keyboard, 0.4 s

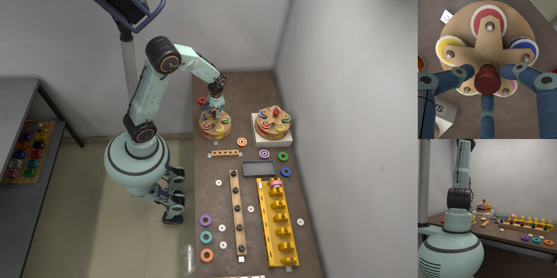R 36 1156 912, 0 100 -1, -20 1 98, 38, tips 0 -27 147, 23 13 146, -24 14 147. Base. Camera 1290, 0 84 54, 100 0 0

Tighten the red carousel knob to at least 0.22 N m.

> q47 j1
